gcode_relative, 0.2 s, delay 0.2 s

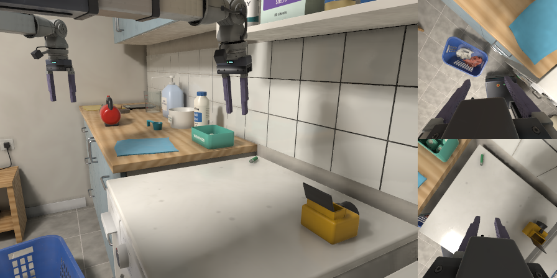R 588 -497 229, 19 -5 -98, -23 -97 0, 34. L 678 170 224, 0 0 -100, 0 -100 0, 80. Camera -163 -659 339, 92 30 -24, 31 -95 0

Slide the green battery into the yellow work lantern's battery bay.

T1 G91 G1 X0.6 Y-0.5 Z-20.4
T2 G91 G1 X0.4 Y-0.3 Z-19.1
